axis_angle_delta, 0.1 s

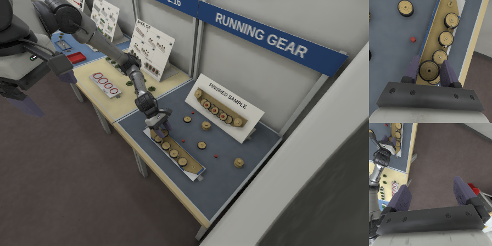R 496 37 537, 2 6 -100, 51 -86 -4, 94. L 460 363 83, 64 11 -76, 17 -99 0, 46. Base. Camera 894 21 799, -44 48 -76, 70 71 5

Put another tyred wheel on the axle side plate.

right position: 0.0 0.0 0.0
left position: 1.1 -2.3 -0.3; rotation: -0.14 -0.04 -0.99 1.7; gripper: 3.4
base: 0.0 0.0 0.0
